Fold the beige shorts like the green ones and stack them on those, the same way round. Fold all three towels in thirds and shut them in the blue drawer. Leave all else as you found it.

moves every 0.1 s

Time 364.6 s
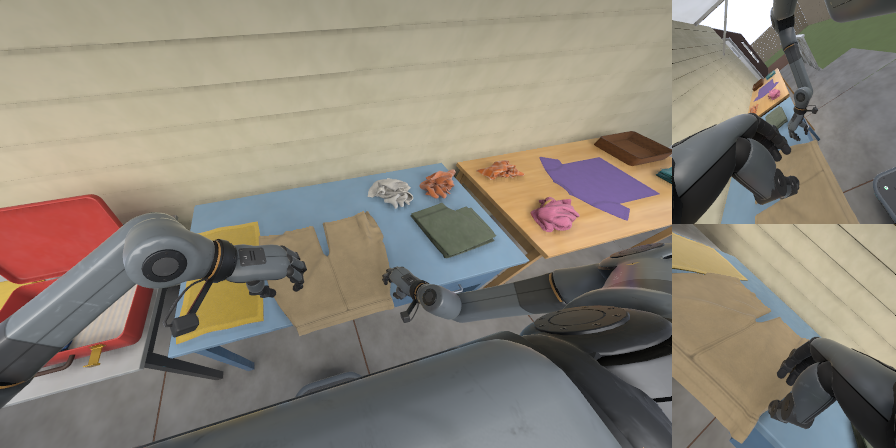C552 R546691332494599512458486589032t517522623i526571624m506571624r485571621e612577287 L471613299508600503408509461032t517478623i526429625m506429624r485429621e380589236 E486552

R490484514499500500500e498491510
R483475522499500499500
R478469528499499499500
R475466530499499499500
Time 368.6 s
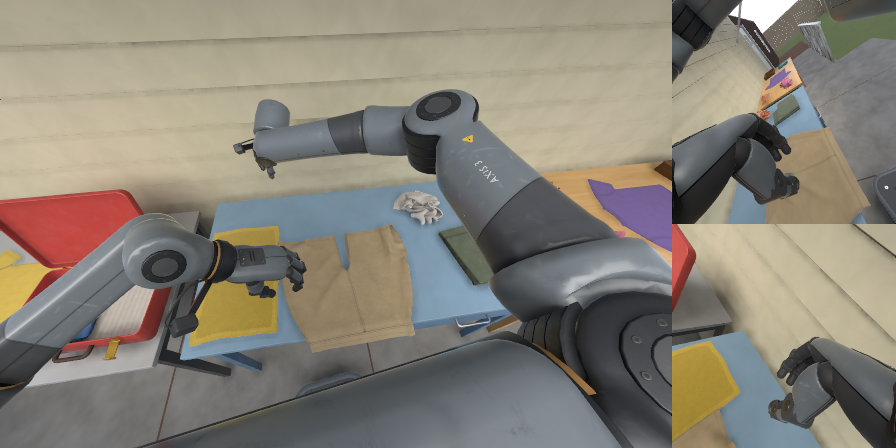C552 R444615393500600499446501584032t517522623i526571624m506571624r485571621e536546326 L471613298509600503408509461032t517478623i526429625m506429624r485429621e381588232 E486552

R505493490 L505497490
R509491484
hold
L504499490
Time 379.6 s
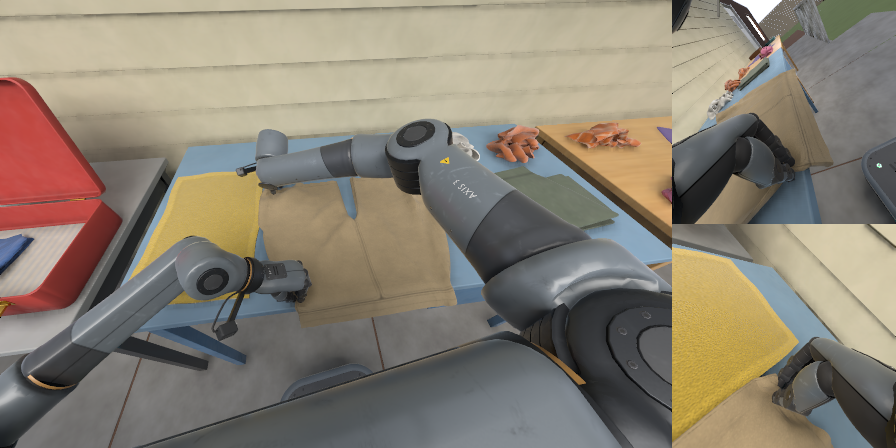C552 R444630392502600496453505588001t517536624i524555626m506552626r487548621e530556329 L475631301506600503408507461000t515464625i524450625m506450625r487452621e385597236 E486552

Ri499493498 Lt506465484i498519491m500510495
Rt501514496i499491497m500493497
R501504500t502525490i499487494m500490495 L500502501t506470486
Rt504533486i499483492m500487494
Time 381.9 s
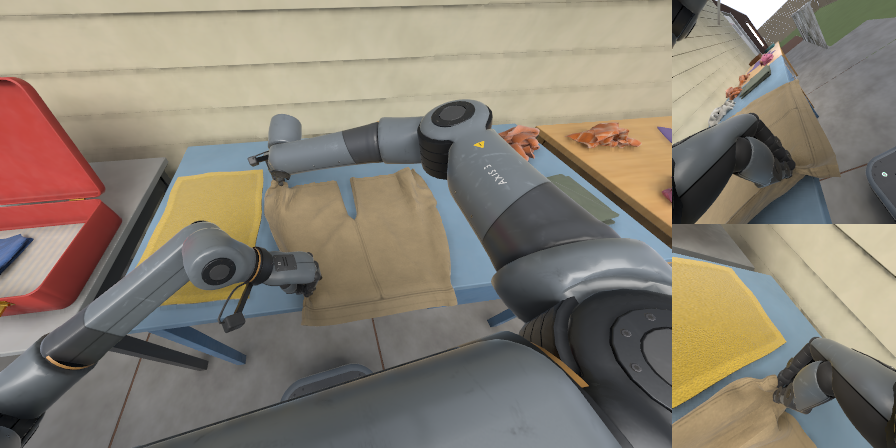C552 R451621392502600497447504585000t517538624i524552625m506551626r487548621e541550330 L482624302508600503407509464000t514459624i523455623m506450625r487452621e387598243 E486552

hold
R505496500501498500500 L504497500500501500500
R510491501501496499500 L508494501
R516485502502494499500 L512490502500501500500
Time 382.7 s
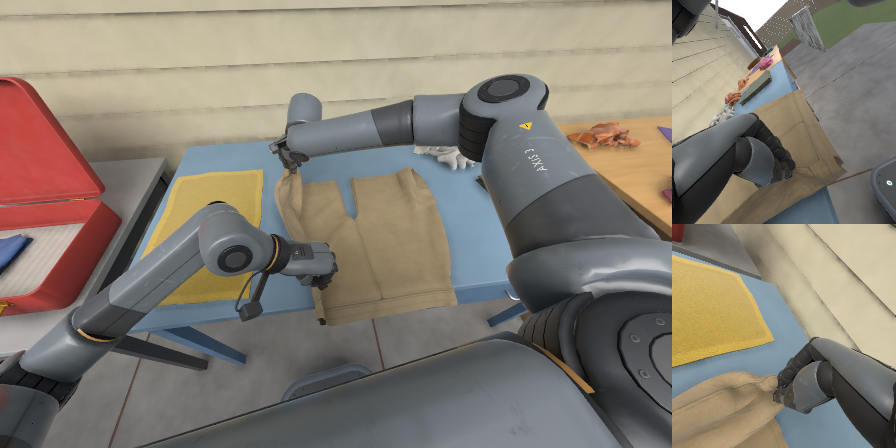C552 R464610393506600504434501575000t517539624i524552625m506550626r487548621e553542330 L491616303508600503406509466000t514459624i523455623m506450625r487452621e392598254 E486552

R522479502503492498500 L516486503
R521478503503492498500i499482492 L516486502500501500500
R521478503503492497500 L516486502500501500500
R521478502503492497500 L517486503501502500500
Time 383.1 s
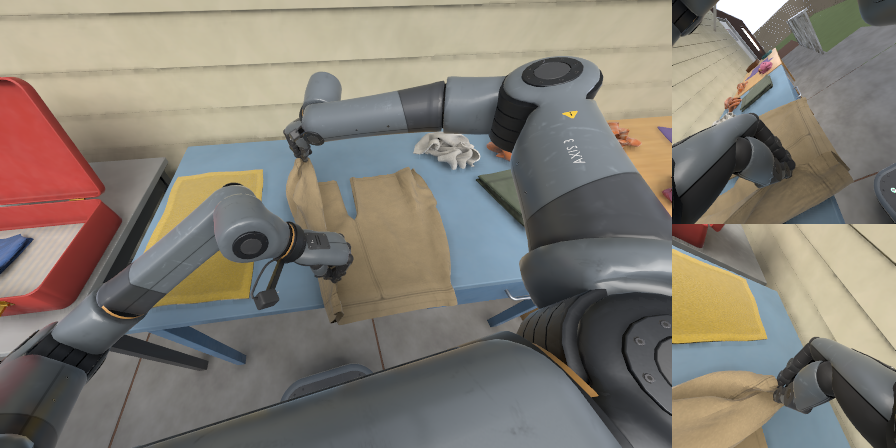C552 R473600395508599510426500567000t517539624i524552625m506550626r487548621e562537328 L498610305508600502406509468000t514459624i523455623m506450625r487452621e397598263 E486552

R521479502502492498500 L517487503501502500500
R522479503503491498500 L516486503500502499500
R522479503503491498500 L516486503500503498500
R521479502503491498500e516490492 L516486503501503498500
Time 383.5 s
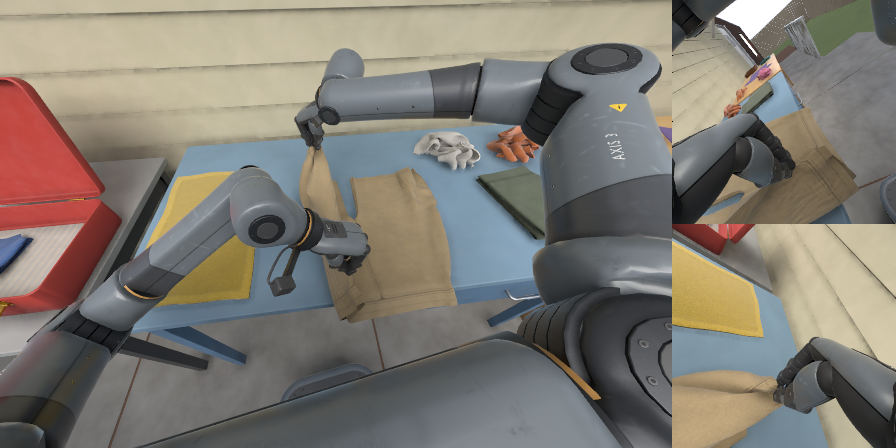C552 R483591396509598515417499556000t517539624i524552625m506550626r487548621e571533325 L505604306510599502404510472000t513459624i523455623m506450625r487452621e403596271 E486552

R521479503503491498500e515489491 L516486502501502499500
R521478503503491498500 L516485502501503499500
R522478503503491498500 L517485503500503499500
R521478504503491498500 L517486503500503499500
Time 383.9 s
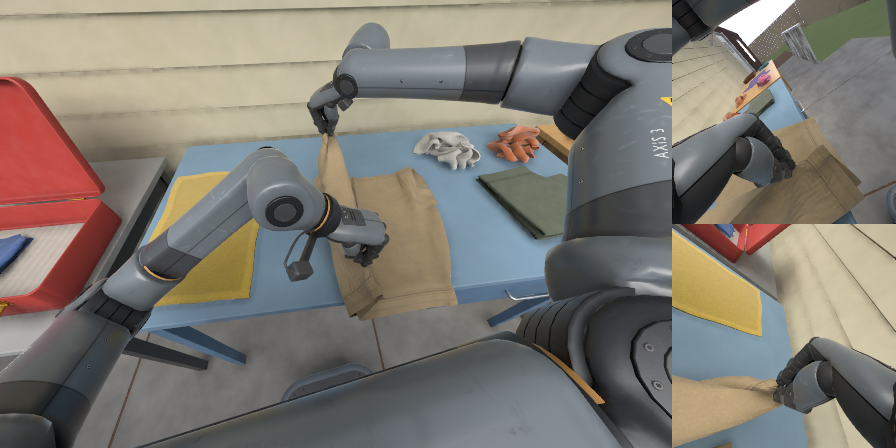C552 R492582398510597522410499544000t517539624i524552625m506550626r487548621e578529321 L513597308511599502404511476000t513459624i523455623m506450625r487452621e409594279 E486552

R522479504503491498500 L517486503501502498500
R521478504503491498500 L516486503501502498500
R520479503503492498500t504530486 L515486503500503499500
R517483503503493498500 L513488502500503499500
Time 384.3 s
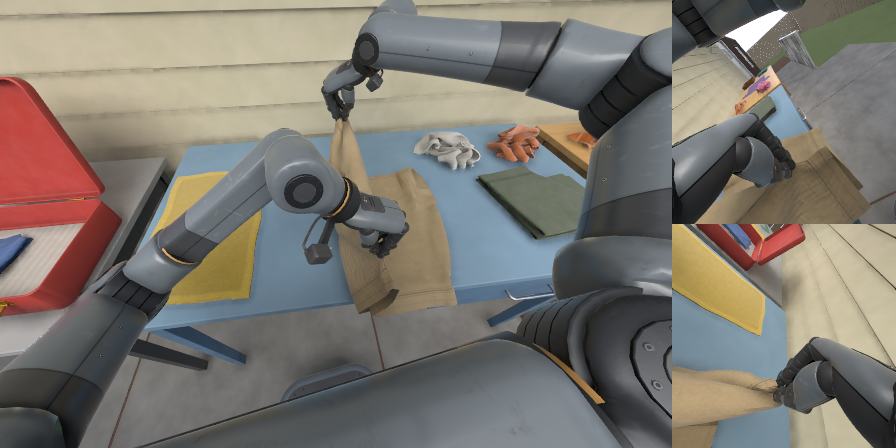C552 R501573400509596528405499532000t517539624i524552625m506550626r487548621e583528318 L520591309513599502403513480000t513459624i523455623m506450625r487452621e416591285 E486552

R513488503502495499500 L510492501
R506493501 L504496501
hold
R499500500500500499500
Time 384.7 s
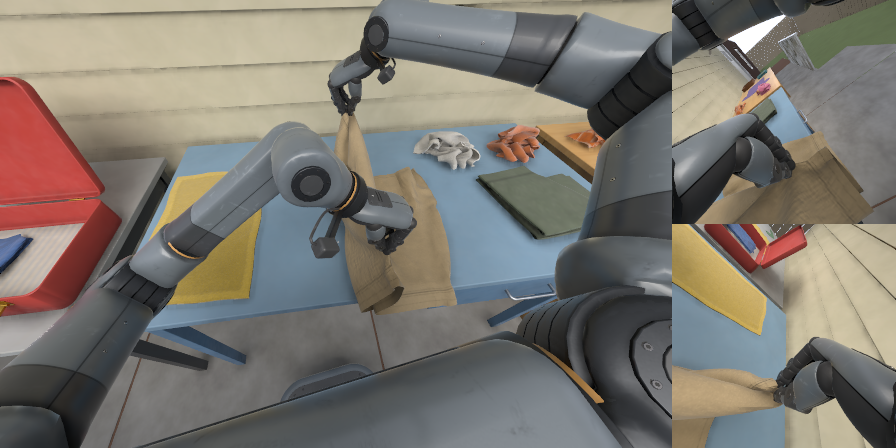C552 R503570400509595529404500529000t517539624i524552625m506550626r487548621e584528317 L521590309513599502403514481000t513459624i523455623m506450625r487452621e418589287 E486552

R499500500
hold
hold
hold
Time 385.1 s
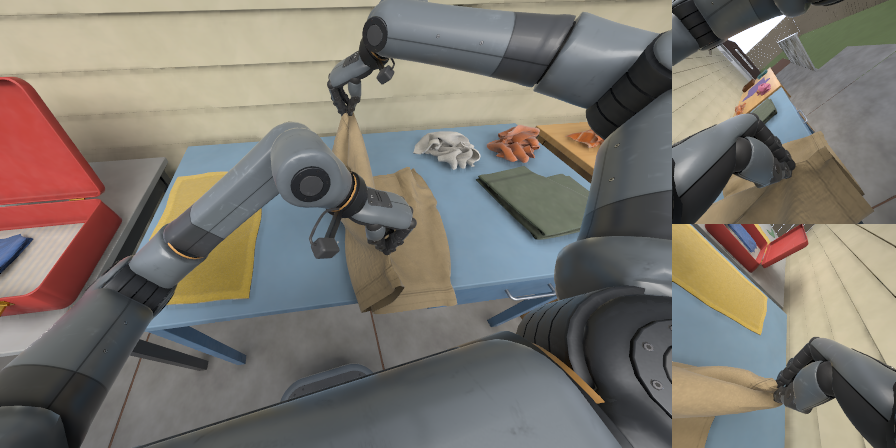C552 R503570400509595530404500529000t517539624i524552625m506550626r487548621e584528317 L521590309513599503403514481000t513459624i523455623m506450625r487452621e418589286 E486552

hold
hold
hold
hold
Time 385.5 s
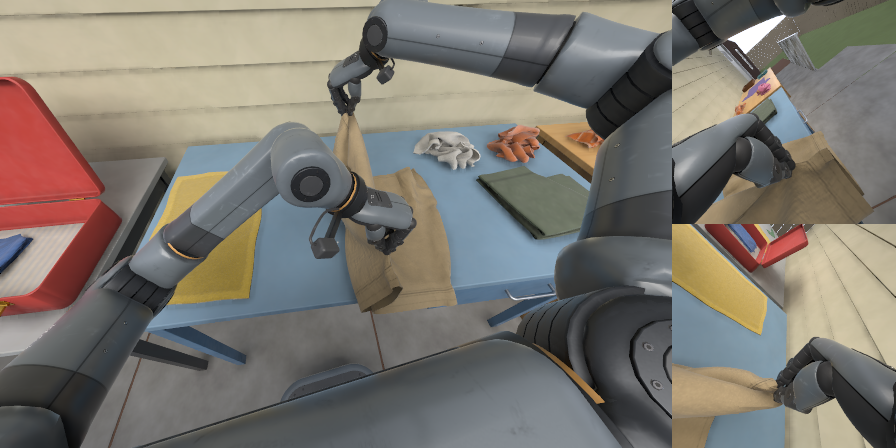C552 R503570400509595530404500529000t517539624i524552625m506550626r487548621e584528317 L521590309514599503403514481000t513459624i523455623m506450625r487452621e418589286 E486552

hold
hold
hold
hold
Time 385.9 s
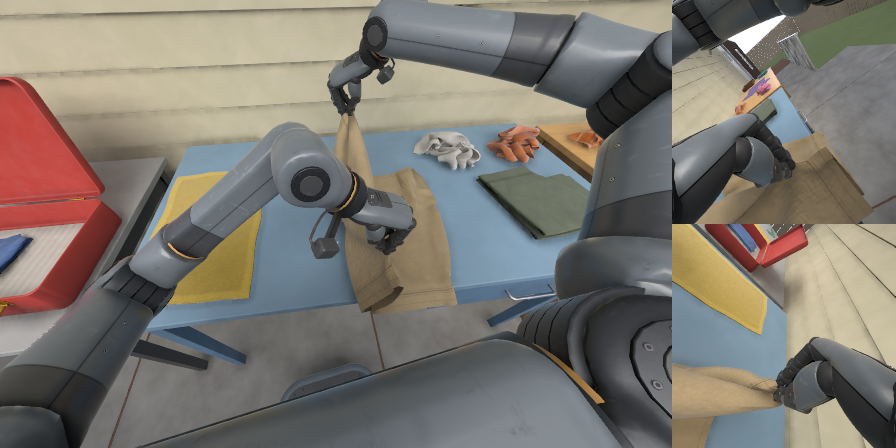C552 R503570400509595530404500529000t517539624i524552625m506550626r487548621e584528317 L521590309513599503403514481000t513459624i523455623m506450625r487452621e418589286 E486552

hold
hold
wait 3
R505504501501498500500 L504502500
R510509502501496500500 L508505501500501500500
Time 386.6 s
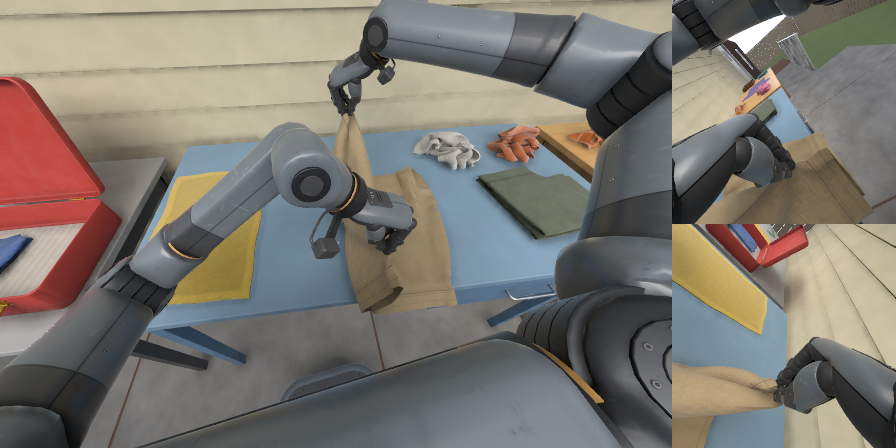C552 R504571401509595530404500528000t517539624i524552625m506550626r487548621e585528317 L522590309514599503403514481000t513459624i523455623m506450625r487452621e419589287 E486552

R517514502502494501500 L513508503500502501500
R521517503503493501500e512505494 L516510504
R524519504503492500500 L517511503500502501500
R523519504502492500500 L516511503500502501500
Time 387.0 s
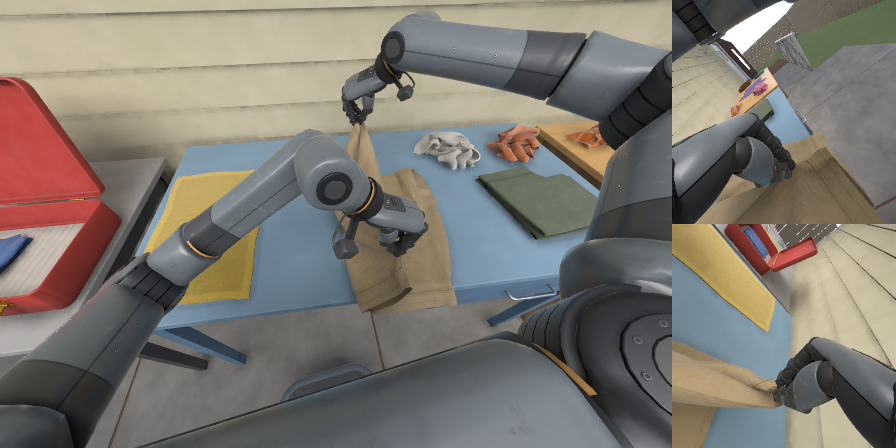C552 R512578402505594534402499518000t517539624i524552625m506550626r487548621e589531315 L528595311512599502402512484000t513459624i523455623m506450625r487452621e423590288 E486552

R522520504502492500500 L516511504500502501500
R523520504503492500500 L516512504
R524519504503492500500 L516512503500501501500
R523519503502492501500 L516511503500502501500
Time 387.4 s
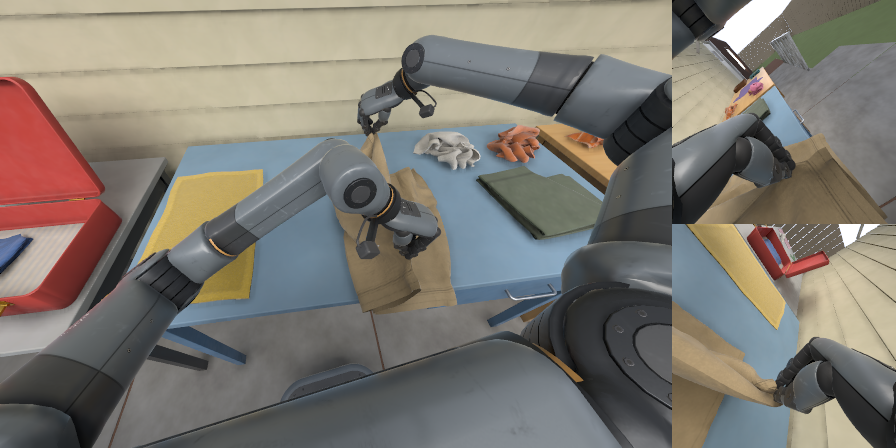C552 R522587404500592538400498506000t517539624i524552625m506550626r487548621e594536313 L535600312510599501402510486000t513459624i523455623m506450625r487452621e429590290 E486552

R522519503502493501500 L516511503
R523520504503493500500 L516512503500502500500
R523519504503492500500 L516512503501502501500
R523519503503491500500e502507500 L516512503501502501500
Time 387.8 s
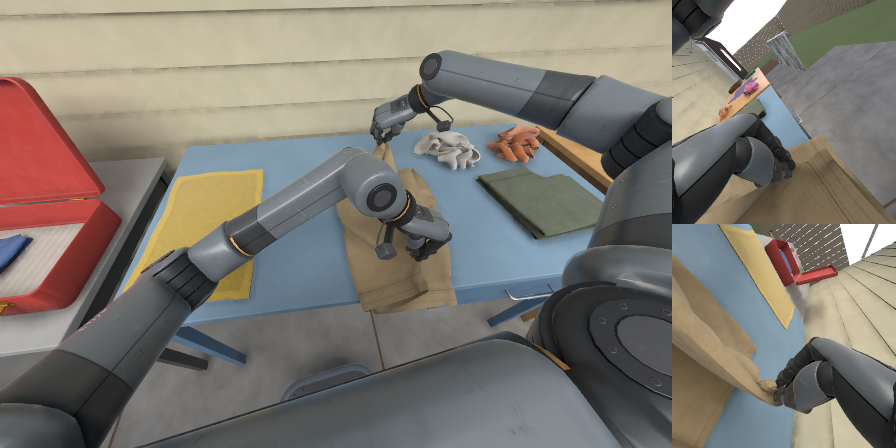C552 R532595406495591542400497494000t517539624i524552625m506550626r487548621e596541312 L542605314509600501401509489000t513459624i523455623m506450625r487452621e435589291 E486552

R522520503503491500500e501507500 L516513503500501501500
R522519504503491500500e500511502 L515513504500501501500
R523520504503491500500 L515513503500501502500
R523520504503491500500 L516513503500501502500
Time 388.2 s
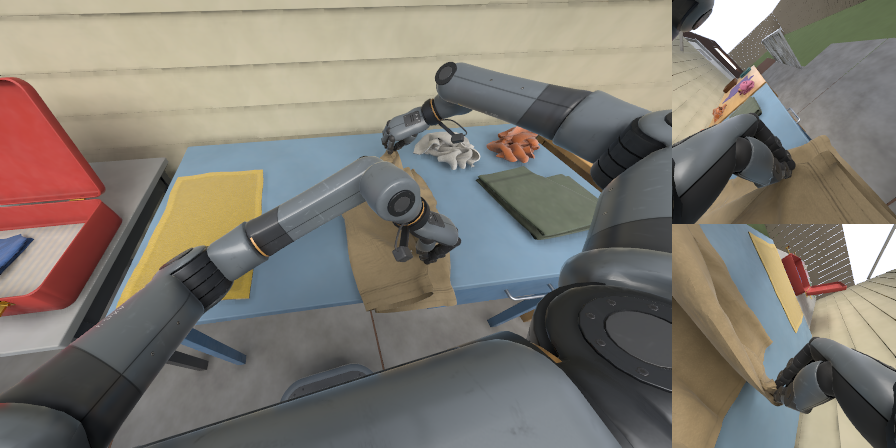C552 R542604408489589545402497481000t516539624i524552625m506550626r487548621e597545312 L549611316506600500401506491000t513459624i523455623m506450625r487452621e442589292 E486552

R523520504503491500500 L517513503500501502500
R523519504503491500500 L516513503500501502500e514494503
R523519504503491500500 L515514502500501502500e512489506
R523519504503491500500 L515514502500501501500e512487506
